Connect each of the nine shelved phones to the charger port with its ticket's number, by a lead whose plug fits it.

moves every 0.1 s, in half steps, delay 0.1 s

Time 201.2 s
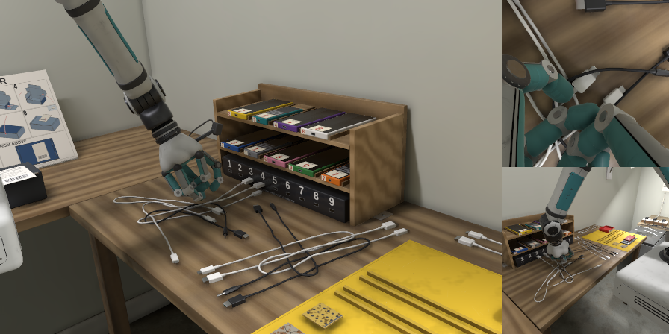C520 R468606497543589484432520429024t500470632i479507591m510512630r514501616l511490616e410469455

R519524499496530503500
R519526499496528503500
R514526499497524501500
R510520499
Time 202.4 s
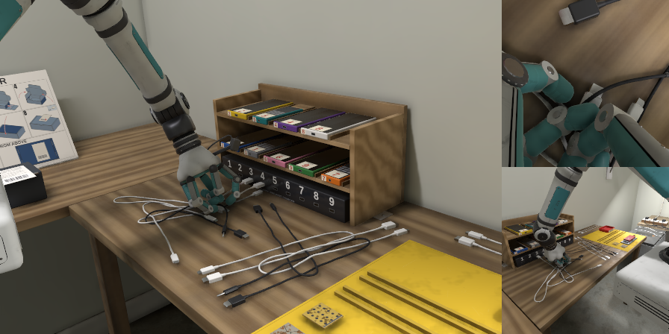C520 R474614499537589473417519448024t500470632i479507591m510512630r514501616l511490616e416479462

R497500496501492498500
R496500495501486498500
R495502497503488499500
hold
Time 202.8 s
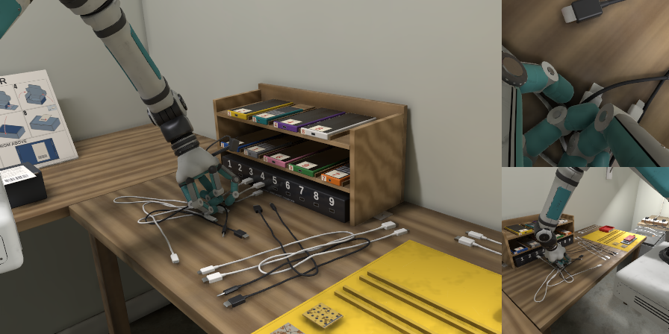C520 R473615499539589476420520444024t500470632i479507591m510512630r514501616l511490616e416478462

R498502499500496500500
R499500497500498500500m495497496
R499500497
hold
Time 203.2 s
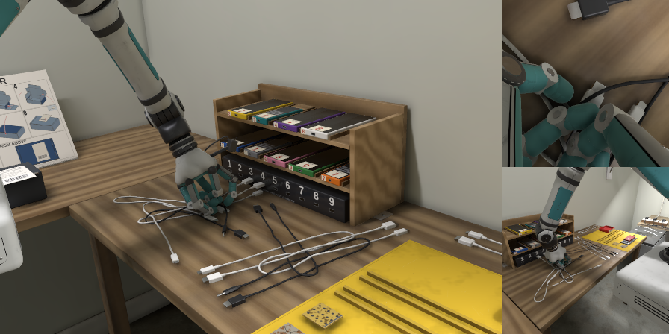C520 R473615499540589477422520441024t500470632i479507591m510512630r514501616l511490616e415477462

hold
hold
Rt500503504
hold
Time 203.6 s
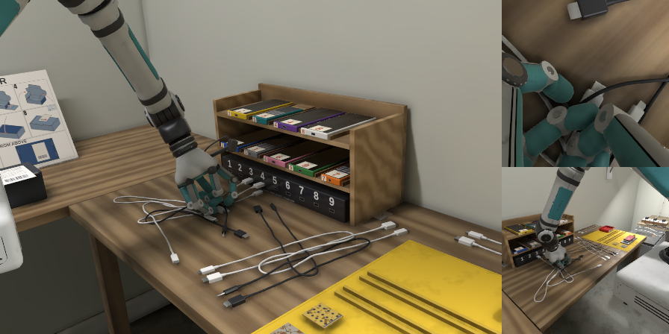C520 R473615499540589477422520441024t500470633i479507591m510512630r514501616l511490616e415477462

Rt500503503
Rt500510496
Rt500502499
Rt500508497
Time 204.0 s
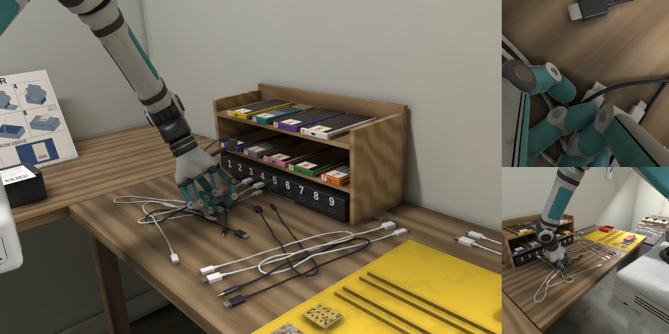C520 R473615500540589478422520441021t500474635i479507591m510512630r514501616l511490616e415477462

Rt500504503
Rt500506501
Rt500509495
Rt500502498
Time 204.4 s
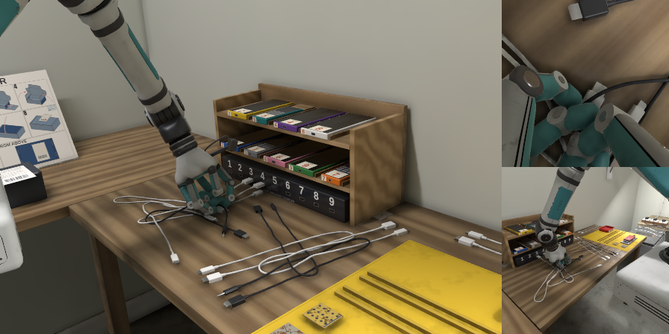C520 R473615500540589478422520441016t500481635i479507591m510512630r514501616l511490616e415477462

Rt500501499
Rt500504503
hold
R500502496
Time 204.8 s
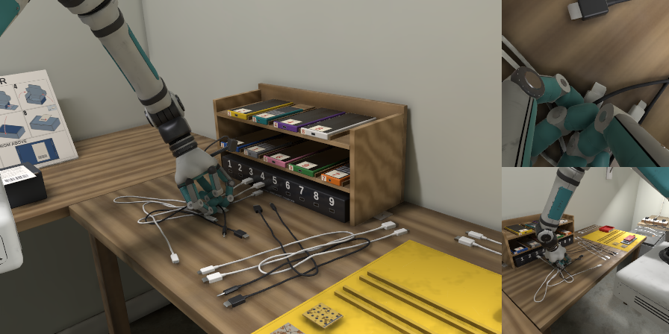C520 R473615500540589478422520441014t500484633i479507591m510512630r514501616l511490616e415477462

Rt500502501
R499508493
hold
hold
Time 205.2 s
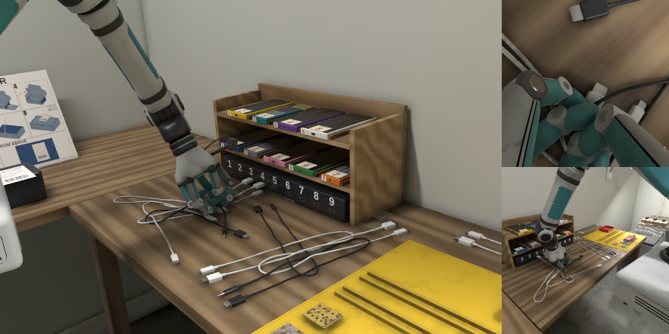C520 R473614500540589478422521441014t500486634i479507591m509514631r514501616l511490616e415477462

Rt500501501
R498498495
R498488495
R498478495
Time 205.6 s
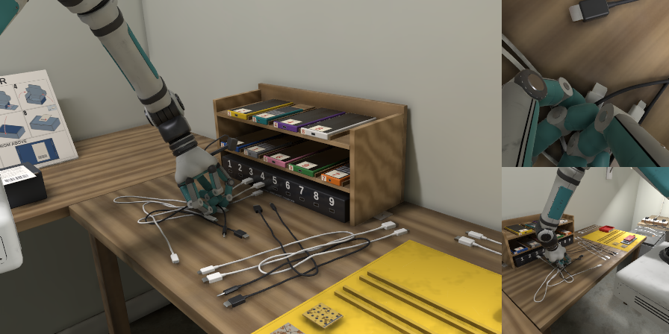C520 R473614500540589478422520441014t500486636i479507591m509513631r514501616l511490616e415477461

R500474496
R499482497
Rt500502500
Rt500501500
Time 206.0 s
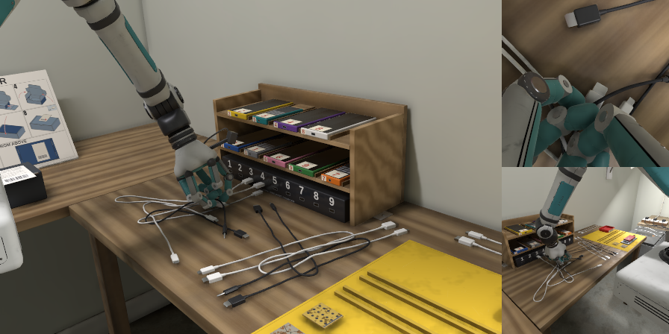C520 R473610499540589478422520441014t500485636i479507591m509513631r514501616l511490616e414475459

hold
Rt500501500
hold
R494498490505504496500
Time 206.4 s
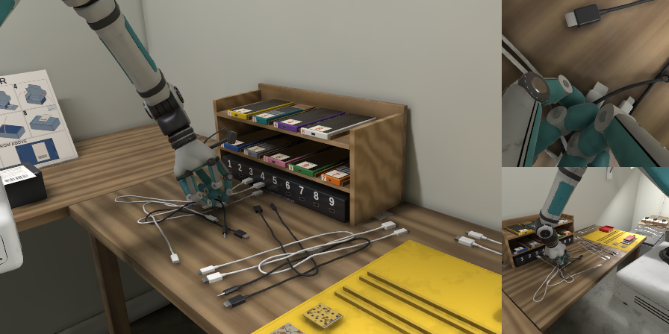C520 R473610499540589478422520441014t500485638i479507591m509513631r514501616l511490616e414475459

R490498481508508493500
R486496472511512488500t500501500
R483496465513516484500
R484498468512516486500
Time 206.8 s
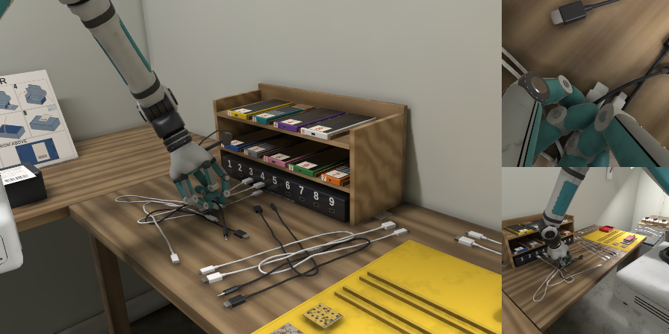C520 R471610496543588480420527447014t500485638i479507591m509513631r514501616l511490616e412472458

R488502473511514488500t500501500
R492506482507508492500
R498508492t500501500
R499508497
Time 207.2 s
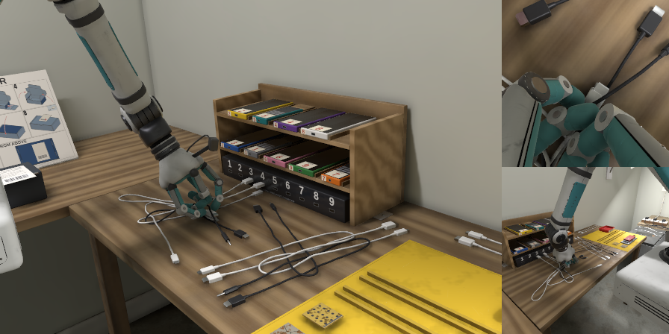C520 R469611490549585482418538457013t500485639i479507591m509513631r514501616l511490616e411471456

R499506497
hold
R499502497
Rt500501500
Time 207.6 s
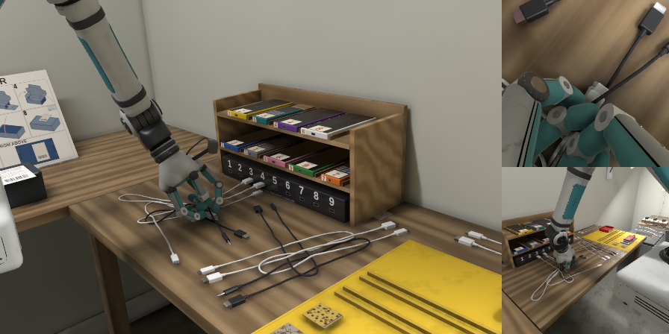C520 R469612491549585482418538457014t500485639i479507591m509513631r514501616l511490616e411471457

hold
Rt500501500
Rt500501500
hold
hold
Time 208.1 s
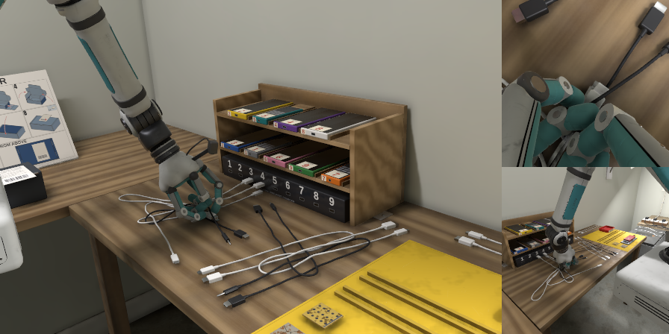C520 R469612490549585482418538457014t500484640i479507591m509513631r514501616l511490616e411471457

Rt500501500
hold
hold
Rt500501500
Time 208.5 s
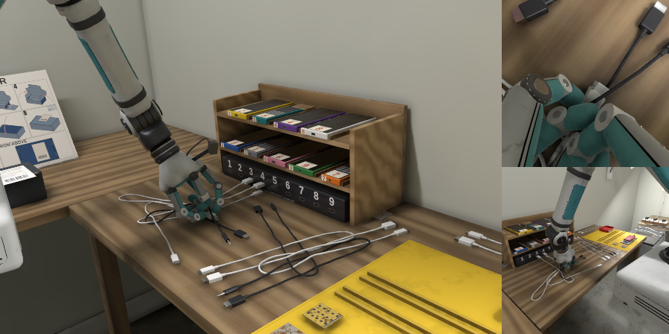C520 R469612490549585482418538457014t500484641i479507591m509513631r514501616l511490616e411471457

Rr500498499l501502499
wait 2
Rl501502499
Rt500501501
hold
Rt500501500l501502499
hold
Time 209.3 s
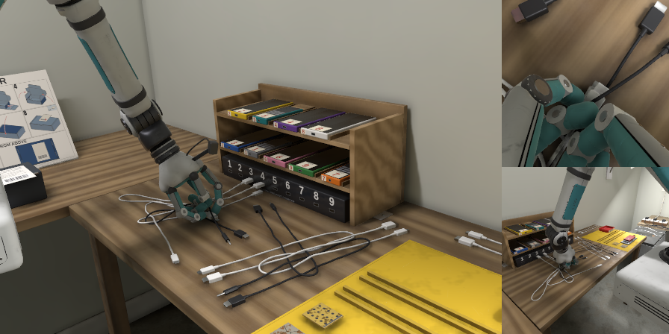C520 R469612490549585482418538457014t500484642i480507591m509513631r514501616l511489616e411471457

Rt500501500
hold
Rt500499500m499500500
Rt500499500m501501501
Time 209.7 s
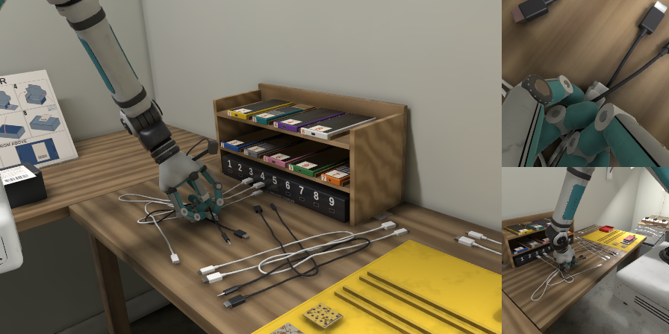C520 R469612490549585482418538457014t500484642i480507591m509513631r514501616l511489617e411471457

Rm501501501
Rt500499500m501501501
Rt500499500m501501501
Rt500499500m501501501
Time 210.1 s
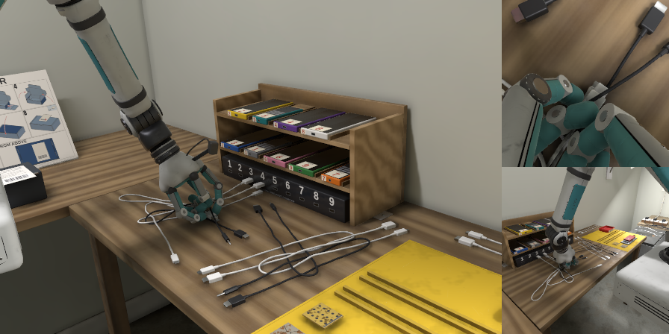C520 R469612490549585482418538457016t500483642i480507592m510514632r514501617l511489617e411471457

Rt500499500m501501501
Rt500499500m501502501
Rt500499500
Rt500499500
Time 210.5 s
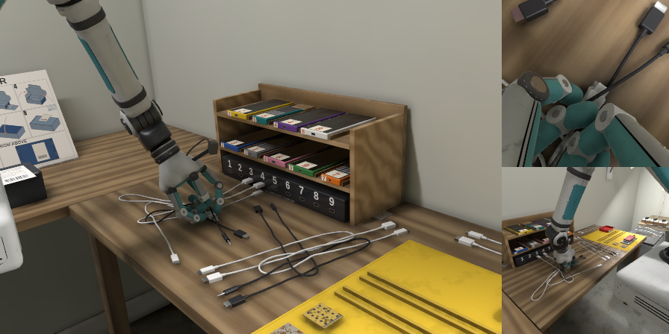C520 R469612490549585482418538457018t500482642i480507592m511515633r514501617l511489617e411471457

Rt500499500m501501501
Rt500499500m501501501r500498499
Rt500499500m501501501
R499496497t500482503m505507507r497485484l506515484
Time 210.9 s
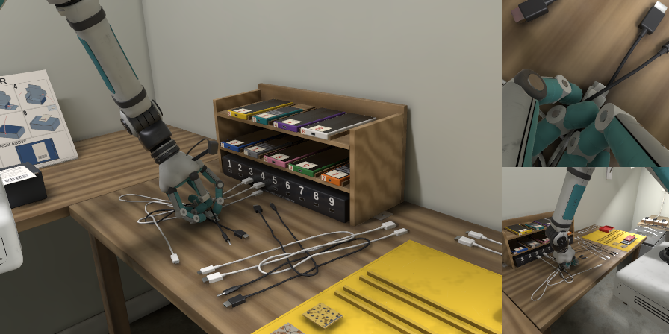C520 R469612490549585482418538457020t500481642i480507592m512517634r514501617l511489617e411471457

R498490499t500476503
R498484499500502500500t500476503m505507506r497485483l506514484
R496478503496502503500m505506505l506514484
R493474508493502505500m504506505
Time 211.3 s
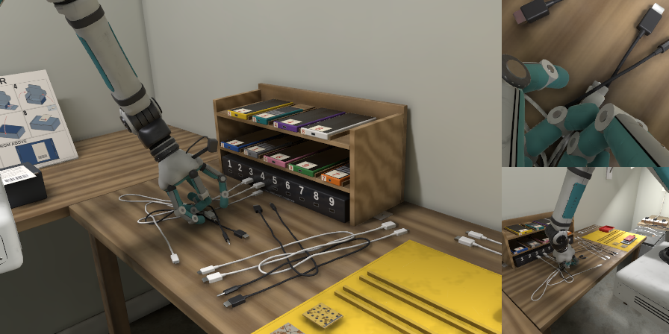C520 R469611491549585482418538458040t500459645i479507591m517523641r514501616l511490616e410470456

R488480514485504510500t500497500m504505504l506514484
R486488517479508513500
R485492519478508515500r497485483
R485494519480506516500
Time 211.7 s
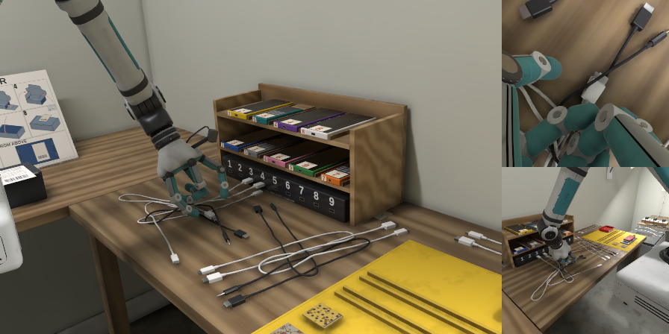C520 R466607494541586469413526457049t500452646i479507591m522529646r514501616l511490616e410473460

R485494515484506512500
R491494509489504508500l506514484
R495496502493502505500t500499501
hold
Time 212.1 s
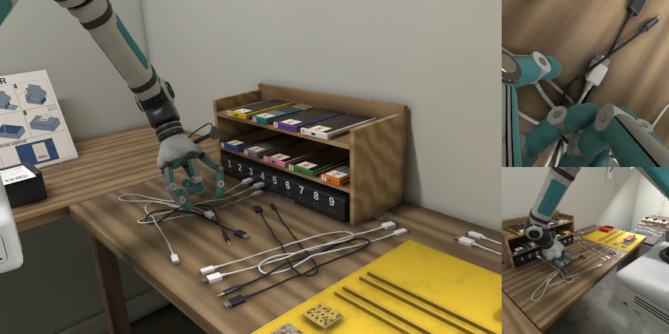C520 R463606497533585459410515458050t500452646i479507591m522530646r514501615l511490616e411476463

hold
Rt500502500m499499500
Rt500522501m494492502
hold
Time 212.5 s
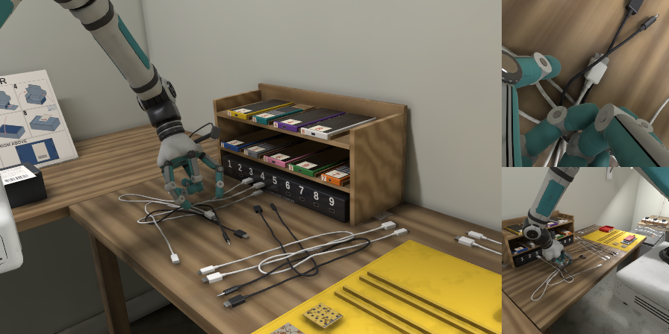C520 R463606497532585457410513458049t500453647i479507591m521529646r514501615l511490616e411477463

Rt500519500m493491501
Rt500508499m494492499
hold
hold
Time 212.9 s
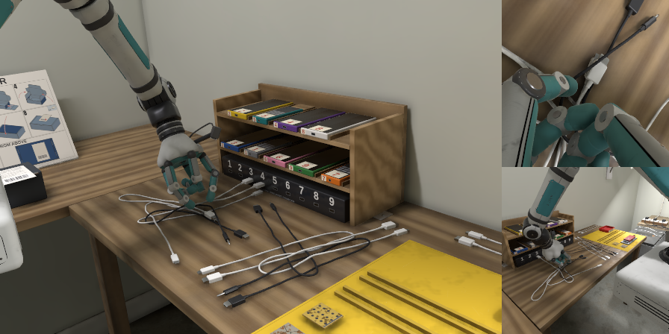C520 R463606497532585457410513458026t500475647i479507591m514519648r514501615l511490616e411477463

Rt500501499
Rt500502499
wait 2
Rt500508500m498498500
Rt500508500
hold
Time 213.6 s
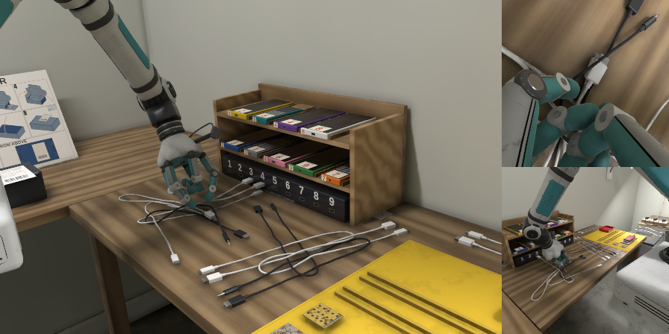C520 R463606497532585457410513458021t500478646i479507591m512517647r514501615l511490616e411477463

Rt500502500
hold
hold
Rt500501500
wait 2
R503502495503504502500t500500499r499495496l502504496
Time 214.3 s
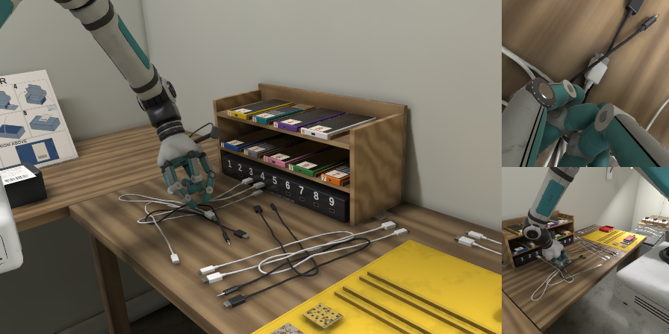C520 R463606497532585457410513458015t500485646i479507591m511515647r514501615l511490616e411477463

R509506491508510507500
R514510487509518512500t500500499
R515512485509520512500t500501499l502504496
R511514485509516509500t500502498r499496496
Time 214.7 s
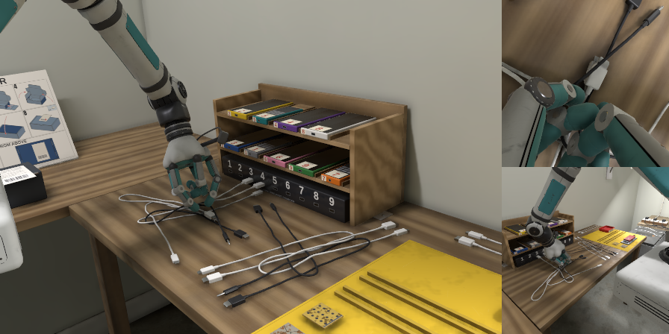C520 R465608495521589460405509469015t500486645i479507591m511515647r514501616l510490616e415477462

R506514490506508506500
R504510493t500502498
R502506497t500502499
R499502497
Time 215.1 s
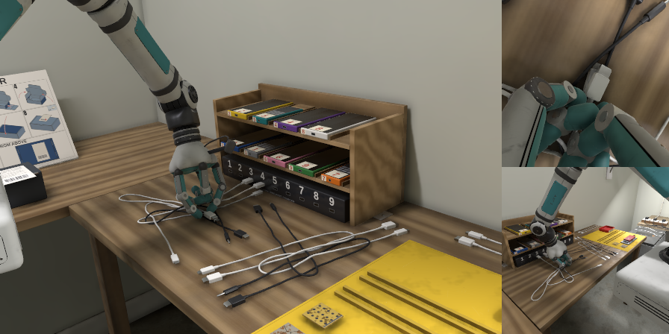C520 R466611494517590461404507473014t500488643i479507591m511515647r514501616l510490616e417478461

R499500497t500499500
Rt500497500
hold
Rt500499500
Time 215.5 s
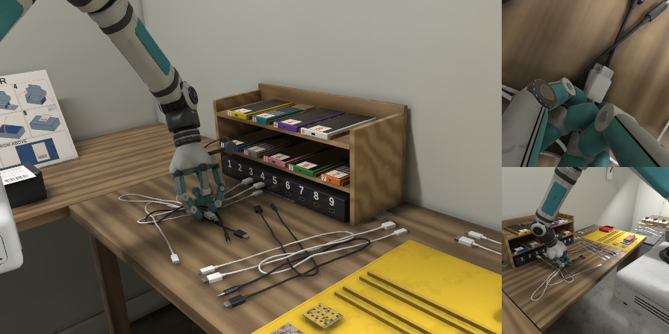C520 R466611494518590461404507473015t500486642i479507591m511515647r514501616l510490616e417478461

Rt500501499
Rt500507497m499498500
Rt500507497
Rt500507497
Rt500506497m499498500
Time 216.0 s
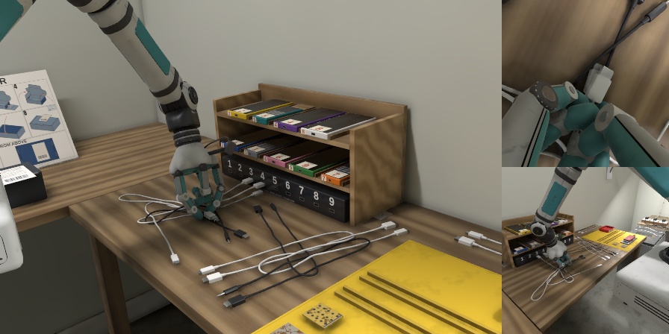C520 R466611494518590461404507473010t500492640i479507591m510514647r514501616l510490616e417478461

Rt500506497m499498500
Rt500506497m499498500
Rt500505498m498498500
Rt500506497l502504496
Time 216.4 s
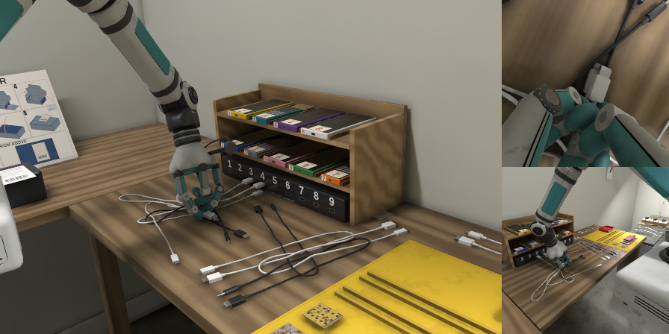C520 R466611494518590461404507473006t500497638i479507591m509512647r514502616l510490616e417478461

Rt500507496
Rt500507495m498498500
Rt500507495l502504496
Rt500507495r499495496
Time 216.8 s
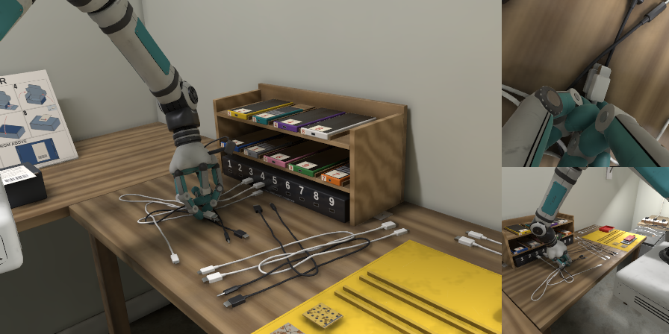C520 R466611494517590461404507473004t500498638i480507591m509512648r514502616l510491616e417478461

hold
Rr499495496
Rt500507496l502504496
Rt500506497r499495496
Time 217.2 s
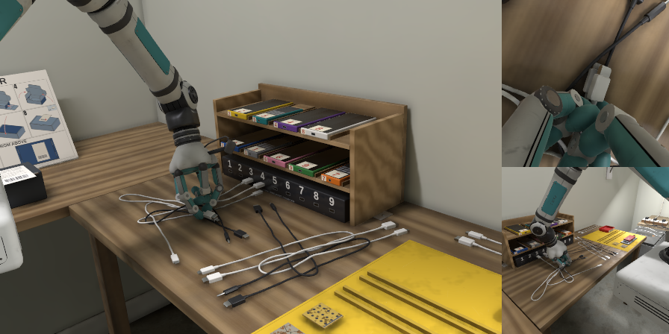C520 R466611494517590461404507473004t500498639i479507591m509512649r514503616l510492616e417478461

Rt500505498
hold
hold
R494500494
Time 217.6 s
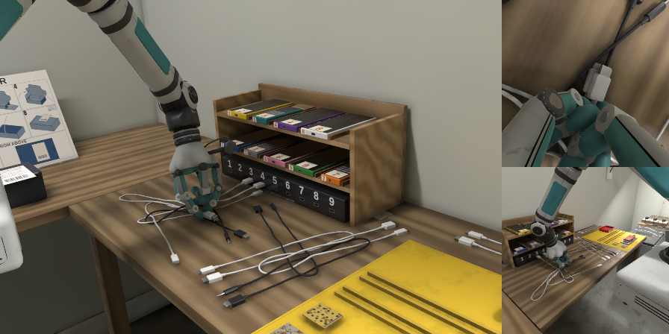C520 R466611494517590461404507473004t500498640i480507591m509512649r514503616l510492616e417478461

R489498491
R481498489
R477494487
R483484490t500499500r499495496l502504496
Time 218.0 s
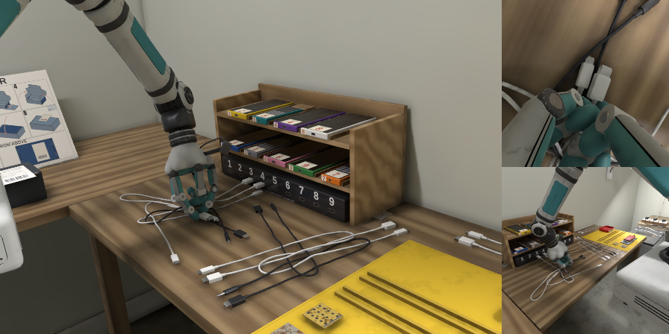C520 R463611492518590461404507473004t500498640i480507591m508512649r514503616l510492616e416476461

R490476494t500498500
R495476497
R499480497t500502499
R499488497t500504498
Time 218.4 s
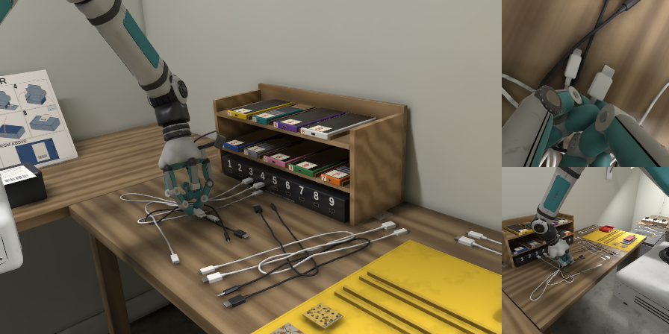C520 R461607491518590461404507473005t500496640i479507591m508511648r514503616l510492616e414474459

Rm499499500
R499498497
Rt500505497m498498500
R501498498t500506496
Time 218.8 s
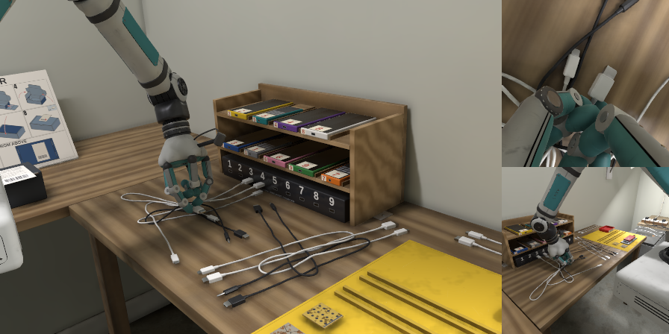C520 R461606491518590461404507473004t500497640i479507591m507511649r514503616l510492616e414473458

R505500503t500508495
R510502506500498500500
R517506510500496500500
R521506512500494500500r499495496
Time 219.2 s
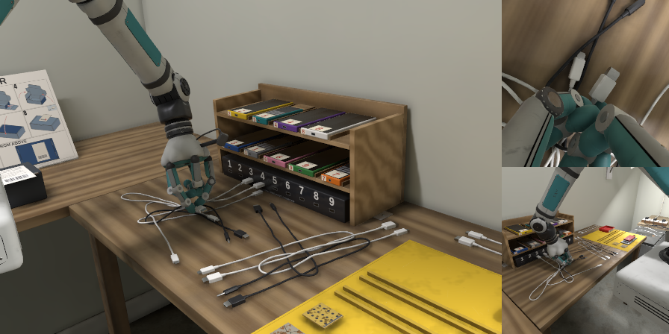C520 R463606493518590461404507472004t500498640i479507591m507512650r514503616l510492616e414474459

R517508510t500505497m498498499
R512508507500496500500t500503498l502504496
R506510501
R501510498
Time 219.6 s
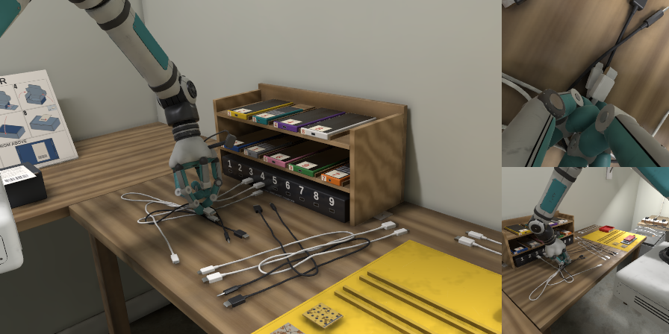C520 R467609495519590461405506469004t500498640i479507591m507513650r513504616l510492616e417478461

R499508497t500499500r499495496
R499504497t500497501m498498499
Rt500497501
Rt500499500
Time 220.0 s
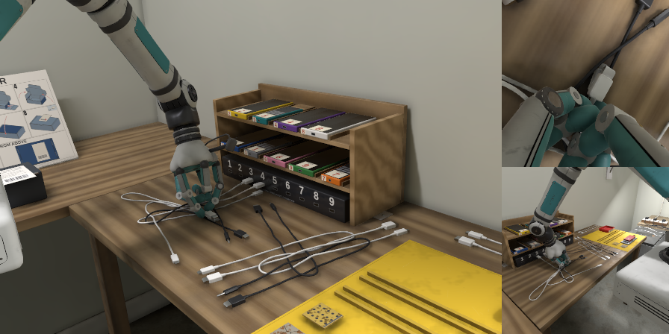C520 R467611495519590461405507469005t500496641i479507591m506512650r513504616l510492616e417478462

Rt500503498
Rt500504498
Rt500505497
Rt500506496
